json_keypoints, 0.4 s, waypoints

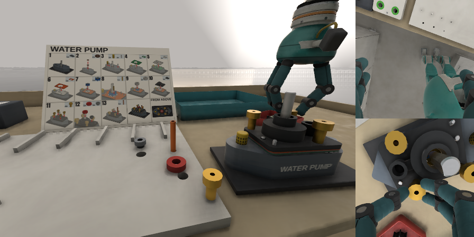R 343 -399 111, -1 -1 -100, 65 76 -1, 16, tips 0 -16 144, 12 16 146, -12 17 146. L 344 275 398, 0 0 -100, 0 -100 0, 126, tips 0 75 145, 12 -74 147, -12 -74 147. Base. Head -29 18. Camera 190 -45 189, 83 -45 -31, -48 -88 0
{"right": {"points": [344.7, -397.9, 231.1, 331.7, -412.2, 111.3, 355.0, -385.0, 110.9], "thumb": [0.0, -16.3, 144.2], "index": [11.5, 15.9, 145.5], "middle": [-11.5, 17.3, 145.9]}, "left": {"points": [343.9, 275.4, 517.7, 344.0, 202.3, 397.7, 343.7, 348.4, 397.6], "thumb": [0.0, 75.1, 145.4], "index": [11.5, -74.1, 146.5], "middle": [-11.5, -74.1, 146.5]}, "base": [0.0, 0.0, 0.000], "head": [-0.499, 0.319]}

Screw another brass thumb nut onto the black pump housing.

{"right": {"points": [343.8, -397.7, 232.0, 332.7, -398.9, 112.1, 353.1, -396.8, 111.9], "thumb": [0.0, -6.3, 140.2], "index": [11.5, 7.8, 142.6], "middle": [-11.5, 8.2, 143.0]}, "left": {"points": [343.8, 275.5, 517.7, 343.9, 202.4, 397.8, 343.6, 348.5, 397.7]}, "base": [0.1, 0.0, 0.000], "head": [-0.496, 0.317]}
